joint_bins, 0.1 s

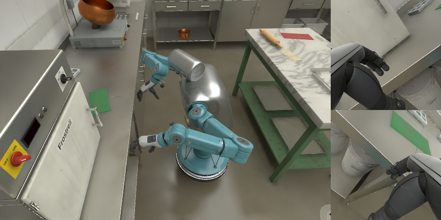R joints 130 7 -71 116 -95 111 -75, 440 23 923, -10 0 -99, 99 0 -10, 96, tips 15 -12 123, 21 106 124, 4 106 125. L joints 93 122 -47 129 104 -48 19, 459 438 957, 32 -9 -94, -95 -2 -32, 63, tips 15 -7 124, 21 -86 126, 4 -86 125. Torso joints 72. Camera 365 986 1749, -2 -72 -70, -100 4 -1

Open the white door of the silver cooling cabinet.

128 128 128 128 128 128 128 255 128 128 128 128 128 128 128 128 128 128 124 119 126 116 148 135 119 128 129 128 128 127 128 128 127 128 128
